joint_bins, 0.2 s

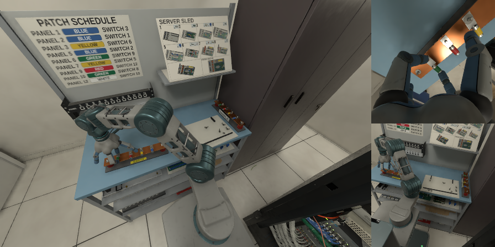R joints 4 -60 30 81 0 69 -123, 474 354 88, 0 0 -100, -100 1 0, 42, tips 0 -28 158, 98 0 155, 0 33 158, -98 0 156. Torso joints 549. Base. Camera 16 134 675, 67 -25 -70, -35 -94 0

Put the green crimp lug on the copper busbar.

134 121 132 123 128 129 129 43 128 128 128 128 128 128 128 128 128 128 128 128 128 128 128 128
